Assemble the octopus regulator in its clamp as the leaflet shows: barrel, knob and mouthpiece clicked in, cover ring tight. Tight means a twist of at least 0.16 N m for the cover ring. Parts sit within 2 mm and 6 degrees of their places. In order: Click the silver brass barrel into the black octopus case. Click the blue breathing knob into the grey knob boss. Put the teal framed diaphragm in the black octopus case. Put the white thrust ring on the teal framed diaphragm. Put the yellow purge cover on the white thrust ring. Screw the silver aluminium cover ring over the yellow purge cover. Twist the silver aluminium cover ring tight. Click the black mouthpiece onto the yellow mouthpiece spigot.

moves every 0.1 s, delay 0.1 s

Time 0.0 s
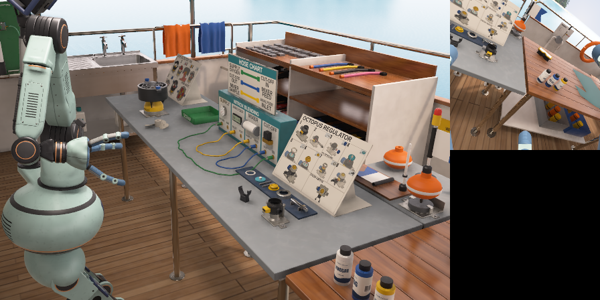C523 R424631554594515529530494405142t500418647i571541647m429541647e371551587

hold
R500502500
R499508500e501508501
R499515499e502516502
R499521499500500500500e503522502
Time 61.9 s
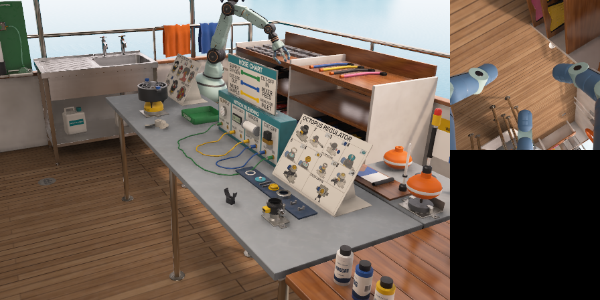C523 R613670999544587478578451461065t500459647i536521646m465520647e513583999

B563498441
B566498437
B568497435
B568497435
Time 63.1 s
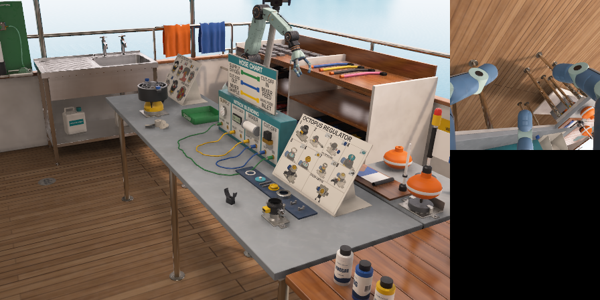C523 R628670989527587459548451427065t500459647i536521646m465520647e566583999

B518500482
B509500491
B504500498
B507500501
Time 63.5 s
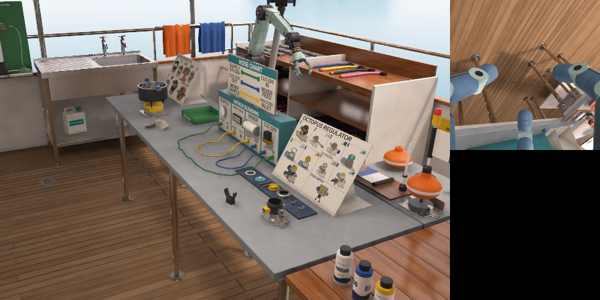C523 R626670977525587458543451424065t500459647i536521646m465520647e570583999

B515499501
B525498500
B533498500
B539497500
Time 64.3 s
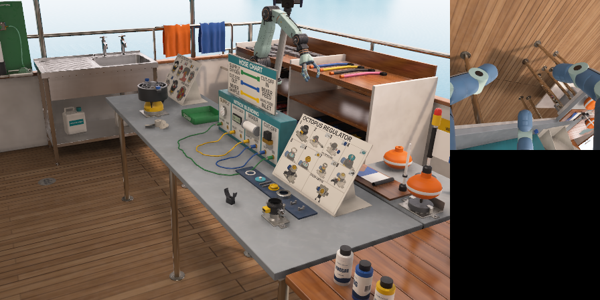C523 R637670955525587458543451425065t500459647i536521646m465520647e581583999

B564496501
B567495501
B569495501
B570495501
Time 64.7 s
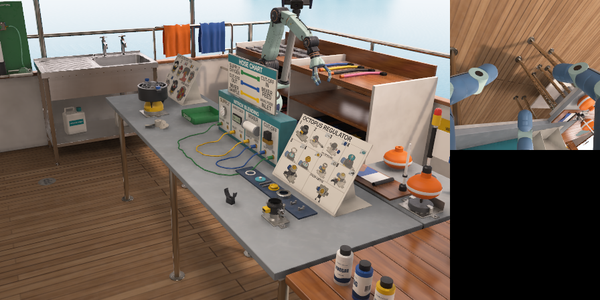C523 R650670930525587458544451425065t500459647i536521646m465520647e593583999

B571495501
B569495501
B568495501
B566495500
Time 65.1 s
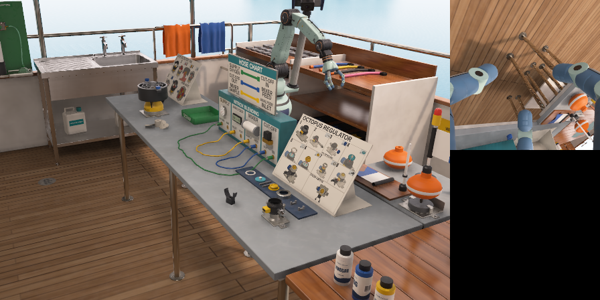C523 R664670902525587458544451425065t500459647i536521646m465520647e606583998

B563495500
B557496501
B553497501
B548497501
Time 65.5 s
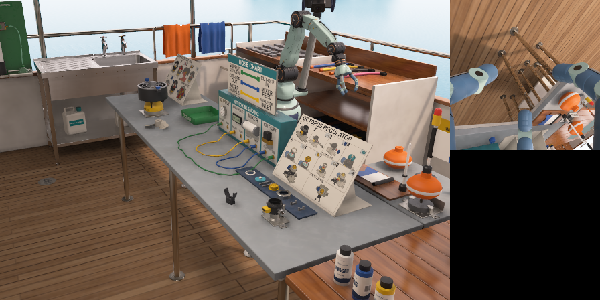C523 R676670877525587458544451425065t500459647i536521646m465520647e618583973

B541497501
B534497501
B527498500
B520499500
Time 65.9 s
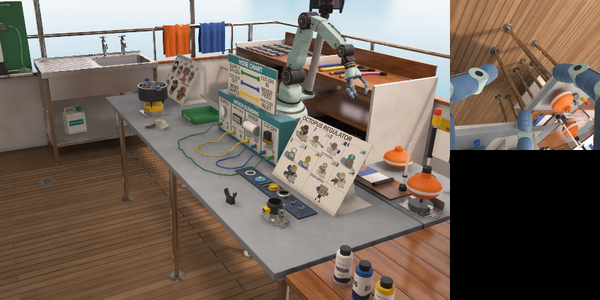C523 R684670861525587458544451425065t500459647i536521646m465520647e627583956

B512499500
B505500499
B506502493
B513504484
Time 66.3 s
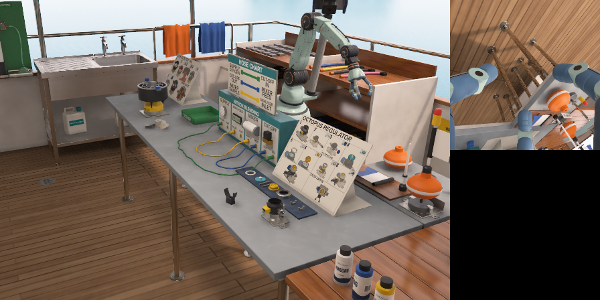C523 R687670855525587458544451425065t500459647i536521646m465520647e629583951

B524507472
B534509461
B542512451
B548513444
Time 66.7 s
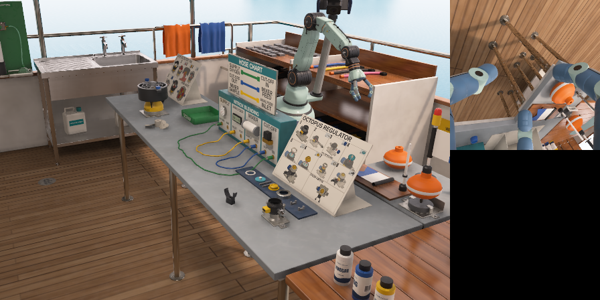C523 R685670844522587456538451422065t500459647i536521646m465520647e635583943

B555514437
B560515430
B563516426
B565516423
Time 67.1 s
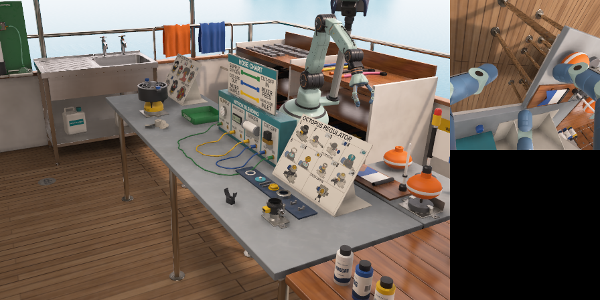C523 R677670816513587453523451416065t500459647i536521646m465520647e646583923

B566516423
B566516423
B563516426
B559515430
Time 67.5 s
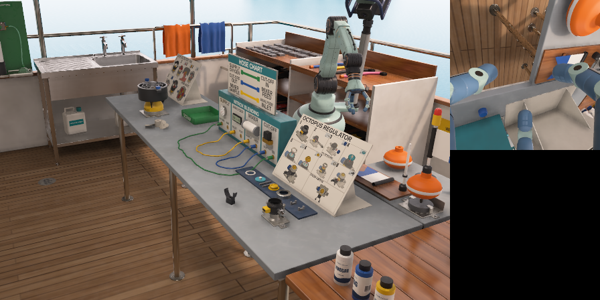C523 R662670788503587451505451413065t500459647i536521646m465520647e655583896

B555514435
B549513443
B542511451
B534509460
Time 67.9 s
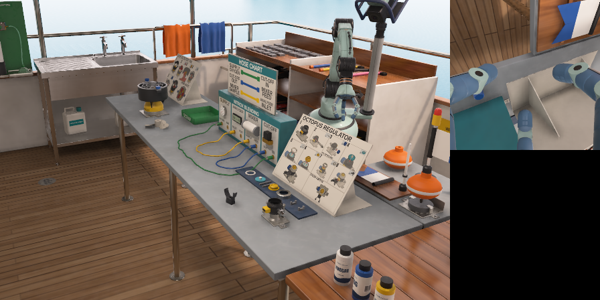C523 R639670761492587452485451414065t500459647i536521646m465520647e657583871

B524507470
B515505481
B507503492
hold
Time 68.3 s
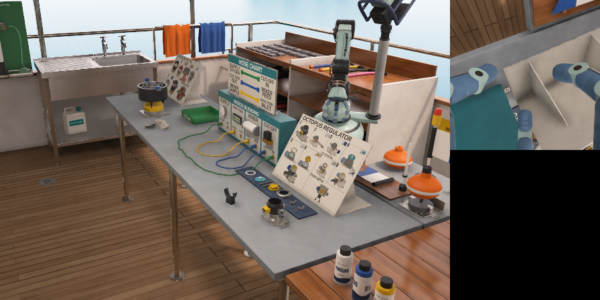C523 R628670752487587453477451416065t500459647i536521646m465520647e656583860

hold
hold
hold
hold
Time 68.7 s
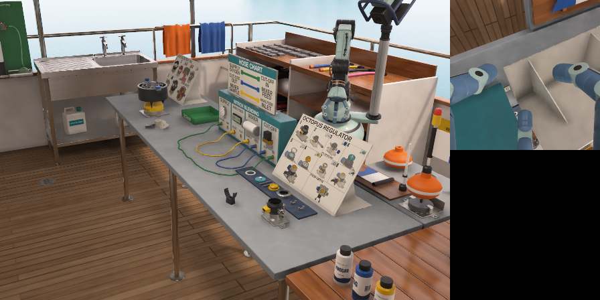C523 R628670752487587453477451416065t500459647i536521646m465520647e656583860

R495500501t500511500i491495500m509495500
R489500502500501500500t500512500i490494500m510494500
R481504503501503500500t500511500i490494500m510494500
R474509505501504499500t500505499i495497499m506497499
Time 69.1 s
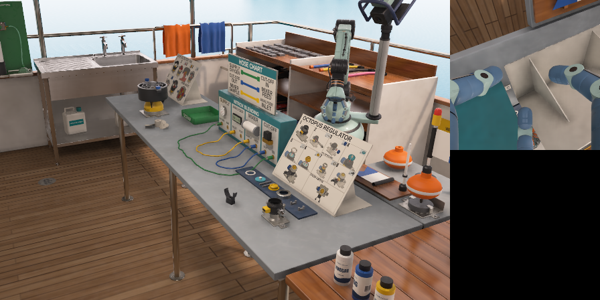C523 R625670752487587453476451416051t500467647i530517646m471517647e656583859

R466516507501505500500t500514495i483490494m517490493
R460522508501506500500t500505498i494497498m506496497
R458530508500507500500t500512496i485492494m515491494
R458535508500508501500t500493503i507504503m492505504
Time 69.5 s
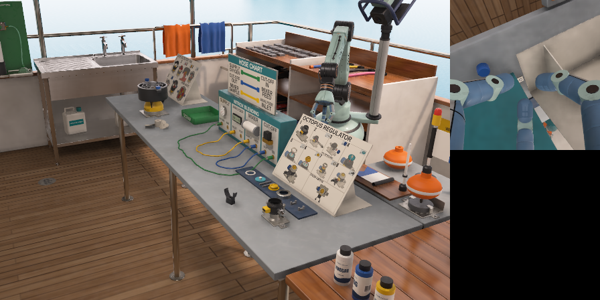C523 R614675755485588455471452417026t500478644i519511644m483510644e653585855

R462539508501508501500
R467539507501507500500
R473536505502506499500
R480529504503505499500
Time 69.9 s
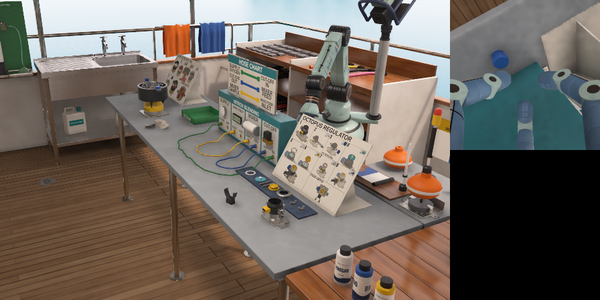C523 R594693758480588458461453421036t500473646i522513646m478513646e645590846

R487520503503504500500
R492512501502503500500
R497505500
hold
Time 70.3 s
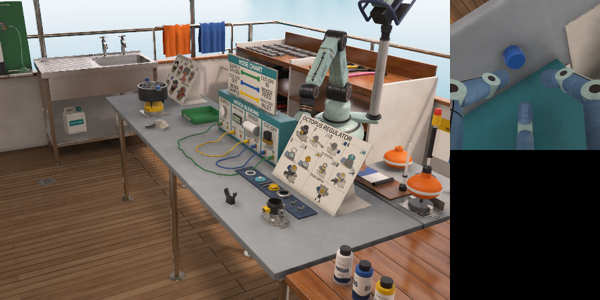C523 R588702759478590463455457422038t500473647i523514646m477514647e640595841

hold
hold
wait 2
R500500501
hold
